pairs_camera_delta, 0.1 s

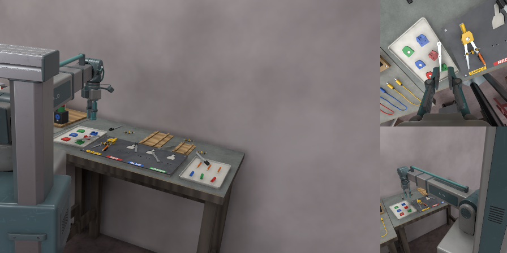R -452 -48 1498, -13 94 31, 72 30 -62, 19. Base. Camera 607, 13 -94 -31

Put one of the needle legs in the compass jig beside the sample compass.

position x=-12 y=+43 z=+19 rotation rx=-0.1 ry=+0.5 rz=+0.1 | base forward=+0 left=+0 turn_left=+0.0
